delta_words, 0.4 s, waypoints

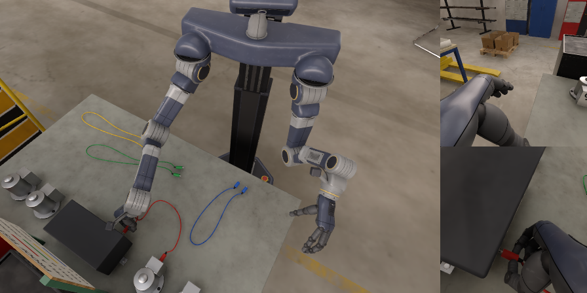R -339 985 294, 8 93 -35, -82 26 50, 1, tips 17 35 105, 19 57 107, 6 45 63, -10 43 56, -22 42 51. L 256 801 235, -60 77 -21, -16 14 98, 96, tips 15 12 123, 21 -106 124, 4 -106 125, -13 -107 122, -28 -104 102. Base. Camera 1838, 1 82 57, 100 -1 0

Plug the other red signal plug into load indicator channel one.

R left 2 near 5 tipaway 0 close 1t503517492i504483488m500500500r500500500l500500500 L right 0 tipaway 0 B500500500
